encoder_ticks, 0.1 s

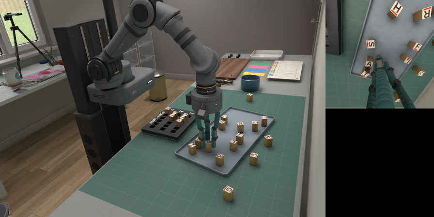R joints 63 -66 42 98 -13 47 -152, 528 -120 35, 0 -1 -100, 60 80 0, 24. Torso joints 738. Base. Camera 791 -808 546, -48 76 -44, 87 48 -11
2761,1300,2525,3159,1903,2581,316,24,738,0,0,2048

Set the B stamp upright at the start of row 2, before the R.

2757,1306,2505,3160,1897,2604,308,14,738,0,0,2048
